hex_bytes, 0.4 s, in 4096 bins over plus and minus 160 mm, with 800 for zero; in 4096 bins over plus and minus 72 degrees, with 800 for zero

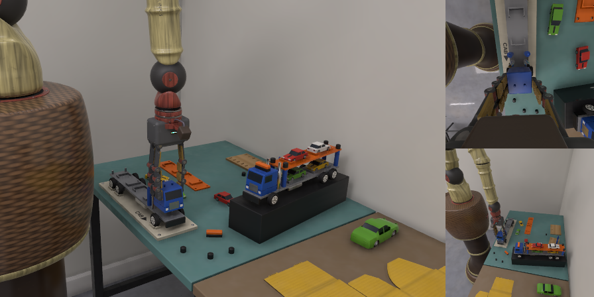R -115 461 1018, 0 100 1, 82 -1 58, 53. Base. Camera 573, 1 33 94, 100 -4 0

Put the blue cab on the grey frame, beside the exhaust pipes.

801806821800800800AA3800800800
